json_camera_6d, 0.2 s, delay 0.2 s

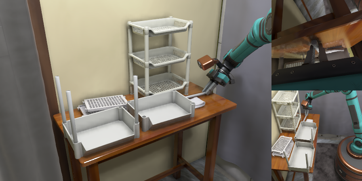R 370 7 1346, -63 78 5, 40 37 -84, 13. Camera 598, -3 -91 -42
{"arm": {"position": [0.370, 0.007, 1.346], "rotation": [0.667, 0.507, 0.546, 0.400, 0.374, -0.836], "gripper": 0.013}}

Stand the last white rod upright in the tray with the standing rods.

{"arm": {"position": [0.380, -0.037, 1.307], "rotation": [0.683, 0.475, 0.555, 0.416, 0.372, -0.830], "gripper": 0.000}}
